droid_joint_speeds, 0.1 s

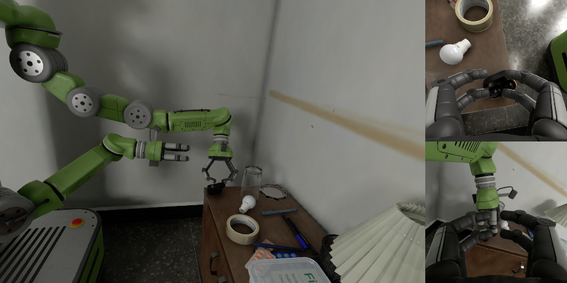R joints -52 -14 38 85 -54 -70 148, 553 71 157, 99 -6 -8, -2 -90 44, 12, tips 18 -14 131, 18 14 131, -18 14 131, -18 -14 131. L joints -3 49 16 31 74 -122 39, 661 34 52, -9 -52 -85, -98 17 0, 25, tips 18 21 131, 18 -20 131, -18 -18 129, -18 18 129. Torso joints 232. Camera 459 -609 445, 23 92 -32, 97 -22 8

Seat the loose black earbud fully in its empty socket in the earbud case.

[0.00, 0.00, 0.00, 0.00, 0.00, 0.00, 0.00, 0.91, 0.000, 0.000, 0.000, 0.000, 0.000, 0.000, 0.000, 0.000, 0.000, 0.000, 0.000, 0.000, 0.00, 0.00, 0.00, 0.00, 0.00, 0.00, 0.00, 0.80, 0.000, 0.000, 0.000, 0.000, 0.000, 0.000, 0.000, 0.000, 0.000, 0.000, 0.000, 0.000, 0.000]
